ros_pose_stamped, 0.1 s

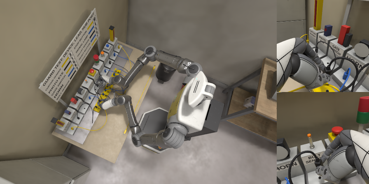R 748 23 168, 36 54 -76, 85 -53 3, 1, tips 17 39 133, 18 64 134, 7 49 68, -11 46 60. L 664 144 161, 63 -20 -75, -37 -93 -7, 1, tips 17 -39 134, 17 -64 135, 7 -48 68, -11 -47 60. Base. Camera 341 439 1580, 4 -34 -94, -91 -40 10
right_pose: {position: {x: 0.7475, y: 0.0229, z: 0.1683}, orientation: {x: -0.819, y: -0.458, z: -0.309, w: 0.155}}
right_gripper: {position: 0.0009}
right_thumb: {thumb_x: 0.0168, thumb_y: 0.0391, thumb_z: 0.1328}
right_index: {index_x: 0.0177, index_y: 0.0637, index_z: 0.1339}
right_middle: {middle_x: 0.0070, middle_y: 0.0487, middle_z: 0.0676}
right_ring: {ring_x: -0.0106, ring_y: 0.0461, ring_z: 0.0599}
left_pose: {position: {x: 0.6643, y: 0.1443, z: 0.1614}, orientation: {x: 0.916, y: -0.189, z: 0.351, w: 0.036}}
left_gripper: {position: 0.0005}
left_thumb: {thumb_x: 0.0167, thumb_y: -0.0395, thumb_z: 0.1340}
left_index: {index_x: 0.0171, index_y: -0.0639, index_z: 0.1351}
left_middle: {middle_x: 0.0070, middle_y: -0.0485, middle_z: 0.0679}
left_ring: {ring_x: -0.0106, ring_y: -0.0470, ring_z: 0.0602}
base: {forward: 0.0000, left: 0.0000, turn_left: 0.000}

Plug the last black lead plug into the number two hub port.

right_pose: {position: {x: 0.7727, y: 0.0304, z: 0.1241}, orientation: {x: -0.813, y: -0.440, z: -0.340, w: 0.172}}
right_gripper: {position: 0.0000}
right_thumb: {thumb_x: 0.0198, thumb_y: 0.0661, thumb_z: 0.1208}
right_index: {index_x: 0.0222, index_y: 0.0371, index_z: 0.1210}
right_middle: {middle_x: 0.0070, middle_y: 0.0479, middle_z: 0.0683}
right_ring: {ring_x: -0.0106, ring_y: 0.0459, ring_z: 0.0601}
left_pose: {position: {x: 0.6820, y: 0.1413, z: 0.1206}, orientation: {x: 0.911, y: -0.163, z: 0.376, w: 0.054}}
left_gripper: {position: 0.0003}
left_thumb: {thumb_x: 0.0206, thumb_y: -0.0711, thumb_z: 0.1192}
left_index: {index_x: 0.0231, index_y: -0.0325, index_z: 0.1196}
left_middle: {middle_x: 0.0070, middle_y: -0.0480, middle_z: 0.0682}
left_ring: {ring_x: -0.0106, ring_y: -0.0464, ring_z: 0.0604}
